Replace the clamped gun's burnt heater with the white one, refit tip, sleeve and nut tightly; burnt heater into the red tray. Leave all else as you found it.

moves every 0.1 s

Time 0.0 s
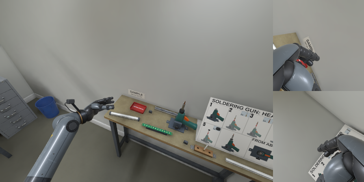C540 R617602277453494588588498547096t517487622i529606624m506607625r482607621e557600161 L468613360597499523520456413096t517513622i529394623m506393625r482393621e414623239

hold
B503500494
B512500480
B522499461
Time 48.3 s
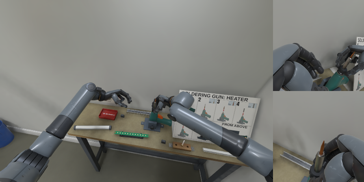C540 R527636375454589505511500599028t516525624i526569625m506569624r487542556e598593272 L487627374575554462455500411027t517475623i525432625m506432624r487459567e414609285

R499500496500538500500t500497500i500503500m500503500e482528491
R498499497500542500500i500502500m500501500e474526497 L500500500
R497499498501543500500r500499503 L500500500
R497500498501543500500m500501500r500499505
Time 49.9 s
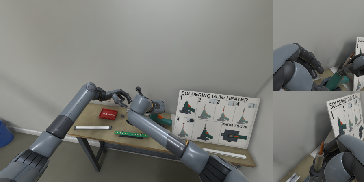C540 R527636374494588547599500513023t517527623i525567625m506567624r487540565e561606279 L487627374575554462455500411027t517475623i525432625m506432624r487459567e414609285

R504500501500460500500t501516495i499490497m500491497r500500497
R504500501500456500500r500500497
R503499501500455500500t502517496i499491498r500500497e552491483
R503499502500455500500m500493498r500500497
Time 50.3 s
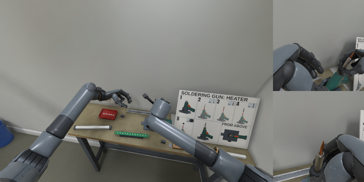C540 R527636374466588532567499574023t517527623i525567624m506566624r487540561e583606272 L487627374575554462455500411027t517475623i525432625m506432624r487459567e414609285

R502500502499454500500
R501500503499454500500t501517495r500501497
R500501503500456501500e527466508
R500500503500465501500
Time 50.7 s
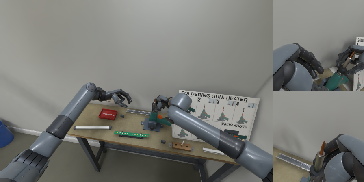C540 R527636375455589507514500599022t517528623i525567625m506566624r487541558e597595272 L487627374575554462455500411027t517475623i525432625m506432624r487459567e414609285

R500500502500475501500t501512497i499493498m500494498r500501499
R500500501500487501500t500504499i500498499m500498499r500500501 L498500500
R500500500500499500500t500499500i500501500m500501500
R499500499500510500500t500499500i500501500
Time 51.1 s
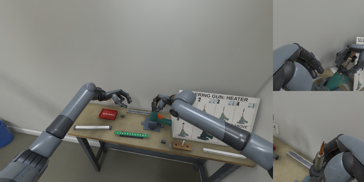C540 R527636375454589498495499600026t517526624i525568624m506567624r487541558e599588274 L487627374575554462455500411027t517475623i525432625m506432624r487459567e414609285

R499500498500518500500t500499500i500502500m500502500
R499500497500529500500t500498500i500502500m500502500 L501500500
R499500497500538500500t501497500i500503500m500503500
R499499497501543500500e473528496
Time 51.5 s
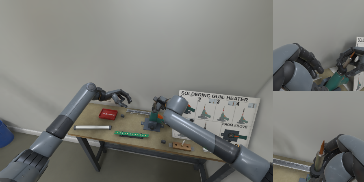C540 R527636374457589518539500592031t517524624i526571625m506571624r487541558e595599270 L487627374575554462454500411027t517475623i525432625m506432624r487459567e414609285

R498499498501544500500t500499500i500501500
R497499498501543500500t500499500r500499503
R497499499501543500500r500499505e455512515
R497499499501543500500r500499506
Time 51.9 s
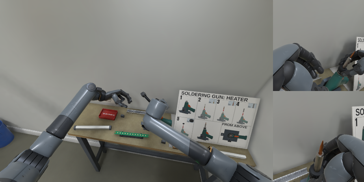C540 R527636374476588541586500550033t517522624i526572625m506572624r487540562e579606273 L487627374575554462455500411027t517475623i525432625m506432624r487459567e414609285

R497499499501542499500r500500505
R497499499500535499500
R497499500500526499500t500503500i500498500m500498500r500500502
R499499500500517500500t500505500i500495500m500495500e479492509
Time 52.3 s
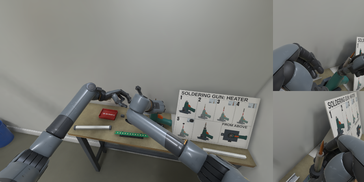C540 R526636374497588547600500507030t517524624i526571625m506570624r487540566e560606279 L487627374575554462455500411027t517475623i525432625m506432624r487459567e414609285

R500499499500510500500
R500499500500505500500t500504500i500495500m500495500
R500500500t500502500i500499500m500499500
R500500500500492500500t500509498i500496499m500497499r500500498
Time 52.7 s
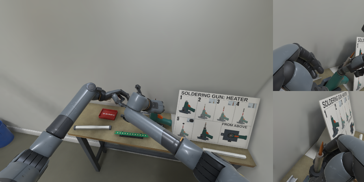C540 R526636374499588547600500501026t517526624i525568625m506567625r487540567e556604281 L487627374575554462455500411027t517475623i525432625m506432624r487459567e414609285

R501500500500481500500t501515496i499493498m500494498r500500497
R504500500500469500500t501516495i499491497m500492497r500500497
R504500501500460500500t501510497i500494498m500495498r500500497e553504483
R503500501500456500500t501511497r500500497e556497483
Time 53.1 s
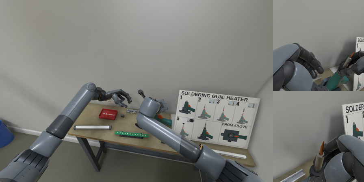C540 R527636374481588543591500541023t517527623i525567624m506566624r487540563e572607276 L487627374575554462455500411027t517475623i525432625m506432624r487459567e414609285

R503500501500455500500t501513497i500494499m500495498r500500497
R503500502500455500500t501514496i499493499m500494498r500500497
R502500503500455500500t501515496i499492498r500500497e540479492 L499500500
R501500503500455501500m500493498
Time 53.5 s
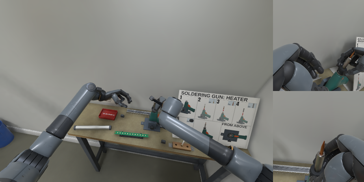C540 R527636375458589518538499592023t517528623i525567625m506567624r487540559e592601270 L487627374575554462455500411027t517475623i525432625m506432624r487459567e414609285

R501500503499456501500r500501498
R500500503500464501500
R500500503500475501500
R500500501500487500500r500501499
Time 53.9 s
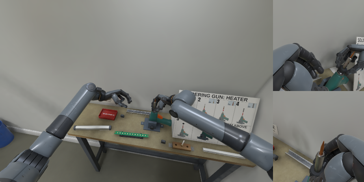C540 R527636375454588497492500600023t517528623i525567624m506566624r487541557e599589274 L487627374575554462455500411027t517475623i525432625m506432624r487459567e414609285

hold
Rt501512497i500494499m500495498r500501499
Rt501514496i499493498m500494498
Rt501511497i500494498m500495498
R500500500t500504499i500498499m500498499
R500500500500503500500t500499500i500501500m500501500
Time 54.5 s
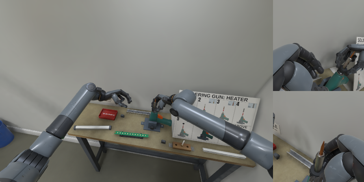C540 R527636375454589496492500600024t517527623i525568624m506567624r486542556e599588274 L487627374575554462455500411027t517475623i525432625m506432624r487459567e414609285

R500500499500510500500t500499500i500501500m500501500
R500500498500518500500t500499500i500502500m500502500
R499500498500529500500t500498500i500502500m500502500e491524490
R498500497500538500500m500502500
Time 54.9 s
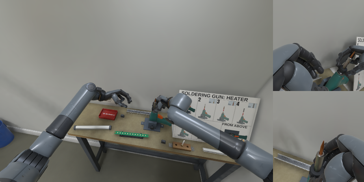C540 R527636375455589511525500597029t517525623i526570624m506570624r486542556e597594271 L487627374575554462454500411027t517475623i525432625m506432624r487459567e414609285

R498499497501542500500m500501500
R497499497501543500500t500499500r500499504e466523503
R497500498501543500500t500499500r500499505 L500500500
R497500499501543500500t500499500m500501500r500499505
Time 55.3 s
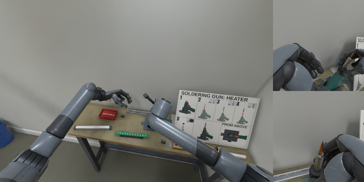C540 R527636374470588537578500563031t517524623i526571624m506570624r487541560e584605272 L487627374575554462455500411027t517475623i525432625m506432624r487459567e414609285

R497500499500543499500t500499500r500499505e450506518
R496499499500541499500r500499505
R496499499500534499500
R497500499500525499500t500502500i500499500m500498500r500500502
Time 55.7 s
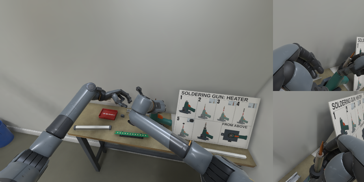C540 R527636374494588547599500513032t517523623i526571624m506571624r487540566e564606278 L487627374575554462455500411027t517475623i525432625m506432624r487459567e414609285

R499500500500516499500t500504500i500496500m500496500r500500501
R500500500500510500500
R500499500500505500500t500504500i500496500m500496500
Rt500499500i500501500m500496500
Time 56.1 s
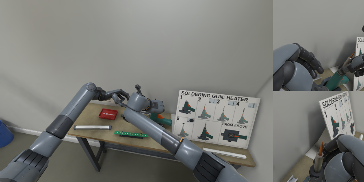C540 R526636374500588548600499500026t516525624i525568625m506567624r487540566e556604281 L487627374575554462455500411027t517475623i525432625m506432624r487459567e414609285

R500500500500492500500i500502500m500499500
R501500500500481500500t501506499i500497500m500499500e528505493
R503500500500469500500t501512497i499493499m500495498r500500497
R503500501499460500500t501513497
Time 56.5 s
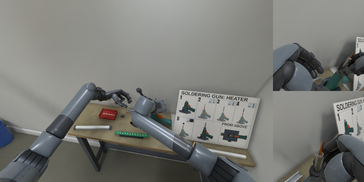C540 R527636374485588545594499534024t517527623i525567625m506567624r487540565e567606278 L487627374575554462455500411027t517475623i525432625m506432624r487459567e414609285

R503500502499456500500r500500497e555497482 L500500500
R503500502500455500500t501513497i500494498m500494498r500500497
R503500502500455501500t502514496i499493498m500493498r500500497
R502501503500455501500t502515496r500500497e541479492
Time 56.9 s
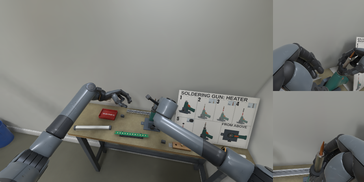C540 R527636375461589525553499585023t517528623i525567624m506567624r487540561e588604271 L487627374575554462455500411027t517475623i525432625m506432624r487459567e414609285

R501501503500455500500r500500497
R501500503499456500500t501514496
R500500503499464501500r500501498
R500500503500475501500t501511497i500494498m500494498
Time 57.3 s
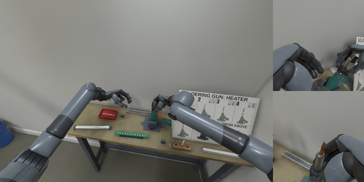C540 R527636375454589499498500600023t517528623i525567624m506567624r487541558e599590273 L487627374575554462455500411027t517475623i525432625m506432624r487459567e414609285

R500500502500488501500t500504499i500498499m500498499r500500501
R499500500500499500500t501500500i500501500m500501500
R499500499500509500500t500499500i500502500m500502500
R499500498500518500500t500499500i500502500m500502500
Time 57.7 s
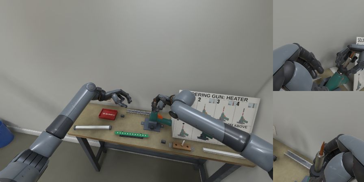C540 R527636375454589501501500600027t517526623i526569624m506568624r487541559e599589274 L487627374575554462455500411027t517475623i525432625m506432624r487459567e414609285

R499500497500530500500t500499500i500502500m500502500
R499500497500539500500i500502500e482530491
R499499497501542501500m500501500
R498499498501543500500 L500500500
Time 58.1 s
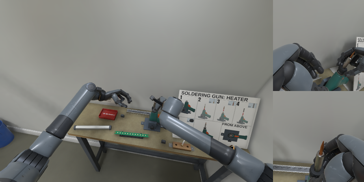C540 R527636374460588525553500585029t517525623i526571624m506570624r487541559e593600270 L487627374575554462454500411027t517475623i525432625m506432624r487459567e414609285

R497500498501544500500t500499500i500499500e459518510
R497499499501544500500t500498500i500499500r500499503
R497499499501543499500i500500501r500499505 L500500500
R497499499500542499500r500500505e447500519
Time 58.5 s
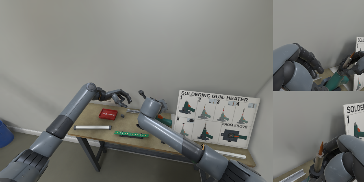C540 R527636374483588544593500537031t517524623i526571625m506570624r487540563e574607275 L487627374575554462455500411027t517475623i525432625m506432624r487459567e414609285

R497499499500535499500m500501500r500500504
R498499500501526499500t500502501i500496500m500498501r500500503
R499499500501517500500t500504500i499493499m500496500r500500502
R500499499500510500500t500504500i499493499m500495500
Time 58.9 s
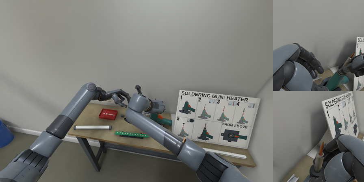C540 R526636374498588548600500503026t517525624i525567625m506568625r487540567e558605280 L487627374575554462455500411027t517475623i525432625m506432624r487459567e414609285

R500500499500505500500t500505500i500499500m500495500
Rt500503499i500498499m500499499
R500499500500493500500t501509498i500494499m500497499r500501498
R502500500500481500500t501512497i499492498m500496498r500500497
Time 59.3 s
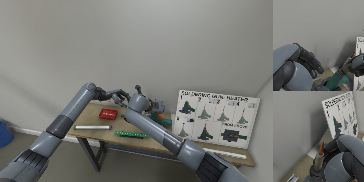C540 R527636374496588547600500508024t517527623i525567625m506567624r487540566e558605280 L487627374575554462455500411027t517475623i525432625m506432624r487459567e414609285

R503500500500469500500t501510497m500495498r500500497e544506488
R503499501500460500500t501511497m500494498r500500497
R503499501500456500500t501512497i499492498r500500497
R503500501500455500500t501514497i499492498m500494498r500500497e552491483
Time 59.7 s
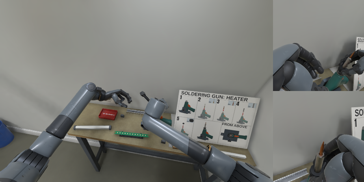C540 R527636374471588537578499563023t517527623i525566625m506567624r487540562e578606274 L487627374575554462455500411027t517475623i525432625m506432624r487459567e414609285

R502500502500455500500t501516496i499491498m500493498r500500497 L499500500
R502500502500455500500r500500497
R501500503499455500500e533471500
R501500503499457500500i499490497r500501498
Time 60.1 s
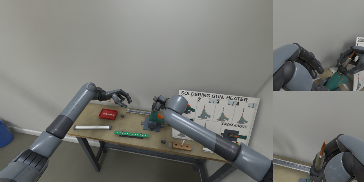C540 R527636375456589510522500598023t517528623i525567625m506567624r487540558e595597271 L487627374575554462455500411027t517475623i525432625m506432624r487459567e414609285

R501500503500465501500
R500500502500475501500
R500500501500486501500r500501499
R500500501
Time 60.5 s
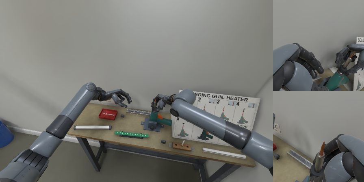C540 R527636375454588496490499600022t516528623i525566625m506567624r487542557e600587275 L487627374575554462455500411027t517475623i525432625m506432624r487459567e414609285

hold
R500500500t502513497i499491498m500494498r500501500
Rt501508498i500495499m500496499
R500500500500501500500t500503500i500498500m500499500 L501500500
R500500500500503500500t499500500i500501500m500501500r500499500
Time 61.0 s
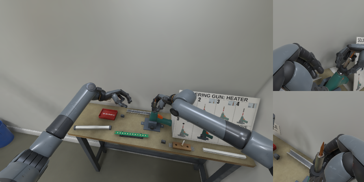C540 R527636375453588497492499600025t516526624i525567625m506567625r486543557e600587275 L487627374575554462455500411027t517475623i525432625m506432624r487459567e414609285

R500500499500510500500t500499500m500501500
R500501498500519500500t500499500i500502500m500502500
R499501497500529500500t500498500i500502500m500502500
R498500497500537500500t500498500i500503500m500503500e482529492
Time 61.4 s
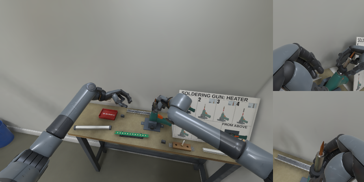C540 R527636374455589512525500597029t516524624i526570625m506570625r487542557e598594271 L487627374575554462454500411027t517475623i525432625m506432624r487459567e414609285

R498499497501542500500m500502500
R497498497501543500500r500500502e467523504 L499500500
R497500498501543500500r500499505
R497500499500543499500t501499500r500499505
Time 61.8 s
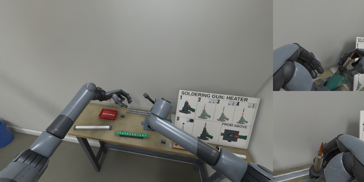C540 R527636374470588537578500563032t516523624i526572625m506571625r487541560e585604272 L487627374575554462455500411027t517475623i525432625m506432624r487459567e414609285

R497501498500543499500r500499506e450506518
R496500498500541500500r500499505
R496499499500533499500
R497500499500525499500t500503500i500495500m500497500r500500502
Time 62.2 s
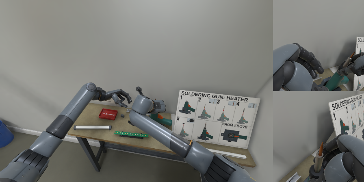C540 R527635374494588547599500514032t517523624i526571625m506571625r487540566e564606279 L487627374575554462455500411027t517475623i525432625m506432624r487459567e414609285

R499500500500517500500t500505500i499493500m500495500
R499500500500510500500t500505500i499493499m500495500
R500500500499505499500t500505500i500498499m500495500
R500500500499501500500t501505499i500495499m500498499
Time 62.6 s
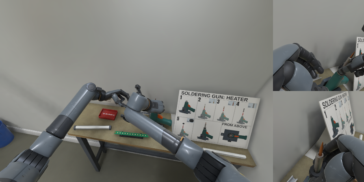C540 R526636374501588547600499500025t517526624i525567625m506566625r487540566e556604281 L487627374575554462455500411027t517475623i525432625m506432624r487459567e414609285

R500500500500492500500t501512497i499492498m500496498r500500497
R502500500500481500500t501515496i499490498m500494497e528505493
R503500500500469500500t501511497i499491498m500495498r500500497
R503500500500460500500t501511497r500500497
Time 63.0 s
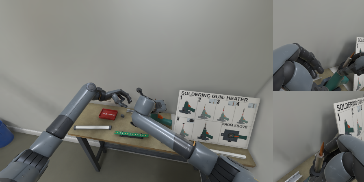C540 R527636374485588545594499534023t517527624i525566625m506566624r487540563e567606278 L487627374575554462455500411027t517475623i525432625m506432624r487459567e414609285

R504500501500456500500t501513496m500495498r500500497e556497482
R503500501500455500500t501515496i499490497m500494498r500500497e554490484
R503500502500455500500t501516496r500500497
R502500502499455500500
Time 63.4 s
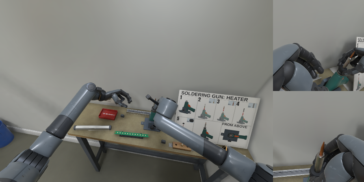C540 R527636375461589525553499585023t517527623i525566625m506566624r487540559e589602271 L487627374575554462455500411027t517475623i525432625m506432624r487459567e414609285

R502500502499455500500r500501498e533471499
R501500503500457501500
R501500503500465501500
R501500502500475501500t501511497i499492498m500495498r500501499
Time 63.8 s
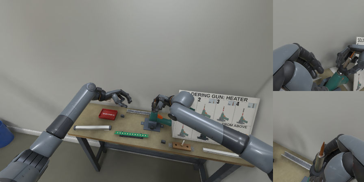C540 R527636375454589500499499600023t517527623i525566625m506566624r487541558e599590273 L487627374575554462455500411027t517475623i525432625m506432624r487459567e414609285

R500499501500487500500t500504499i500497499m500498499r500500499 L499500500
R500499500500498500500t500499500i500501500m500501500r500499501
R500500499500509500500t500499500i500502500m500502500r500499501
R500500498500519500500t500499500i500502500m500502500
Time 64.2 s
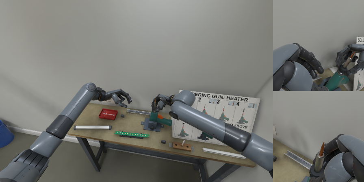C540 R527636375454589501501499600027t517525623i525568625m506568624r487541558e600588274 L487627374575554462455500411027t517475623i525432625m506432624r487459567e414609285

R499500497500529500500t500498500i500502500m500502500
R498500497500538501500t500497500i500503500m500503500e483529492
R498500497501542501500t500498500
R498499498501543500500i500502500m500501500r500500503
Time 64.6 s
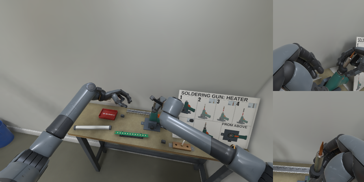C540 R527635374460588526554500584032t517523623i526571625m506571624r487541558e593599271 L487627374575554462455500411027t517475623i525432625m506432624r487459567e414609285

R497499498500543500500r500499505e460518511
R497500498500543500500t500499500r500499506
R496500499500543499500i500499499r500500505
R496500499500541499500
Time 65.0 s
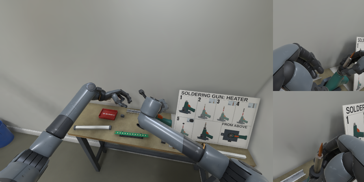C540 R527635374483588544593500536032t517523623i526571625m506571624r487540565e574606276 L487627374575554462455500411027t517475623i525432625m506432624r487459567e414609285

R496500499500534499500r500500502e455495516
R497500499500525499500t500503500i500498500m500498500
R499500500500516499500t500505500i500497500m500496500r500500501
R500500500500510500500i500497500
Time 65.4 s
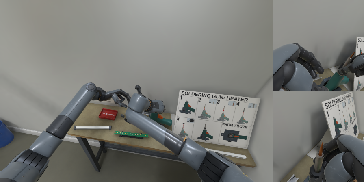C540 R526635374499588548600500504027t517525623i526569624m506568624r487540566e559604281 L487627374575554462455500411027t517475623i525432625m506432624r487459567e414609285

R500500500500506500500t500504500i500496500m500496500
Rt500499500i500501500m500496500
R500499500500493500500t501504499i500499500m500499500
R502498500500484500500t501511497i500497499m500497498r500500498
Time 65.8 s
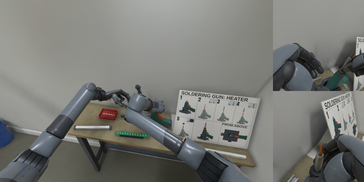C540 R527635374497588548600500507026t517526623i526569624m506567625r487540567e559604281 L487627374575554462455500411027t517475623i525432625m506432624r487459567e414609285

R503498500500474500500t501512497i500495499m500496498r500500497
R503499500499467500500t500509498i500496499r500500497e546503487
R503499500500464500500t501510498i500495499r500500497
R503500500500463500500t501511497m500495498r500500497
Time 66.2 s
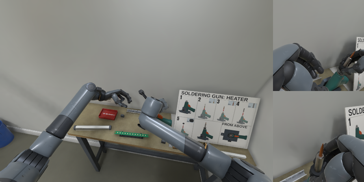C540 R527635374476588540585499553024t517528623i525568624m506567624r487540563e576605276 L487627374575554462455500411027t517475623i525432625m506432624r487459567e414609285

R503500501500462500500t501513497i500493499m500494498r500500497e543491485
R502499502500462500500t501514496i499493498m500493497r500500497
R502499502500462500500r500500497
R502499503499462501500t501515496i499492498m500492498
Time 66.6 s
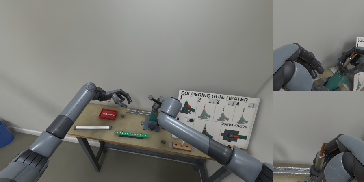C540 R527635374459589521543499590023t517528623i525568624m506567624r487540559e592601271 L487627374575554462455500411027t517475623i525432625m506432624r487459567e414609285

R502499503499463501500r500501498e525471504
R502499503500464501500
R501498503501471501500 L500500500
R501497503501479500500m500492497r500501499
